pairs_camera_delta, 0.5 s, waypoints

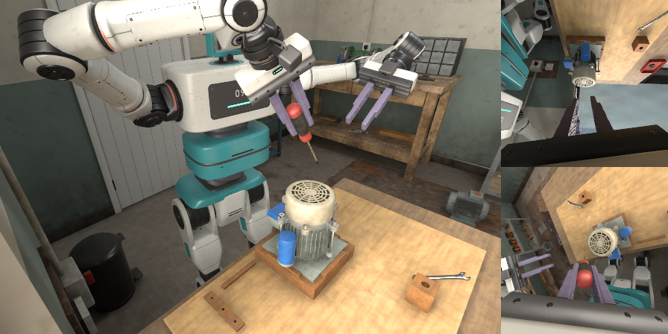R 102 -90 579, 43 54 72, -85 52 11, 28. L 264 -115 685, -59 78 -20, 75 44 -49, 30. Base. Camera 597, -2 -87 -49

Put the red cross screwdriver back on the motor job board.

R: position x=+12 y=+15 z=-31 rotation rx=-0.1 ry=-3.0 rz=-34.4 grip=-28 | L: position x=-38 y=+20 z=-31 rotation rx=-13.0 ry=+5.4 rz=+2.6 | base forward=+0 left=+0 turn_left=+0.0
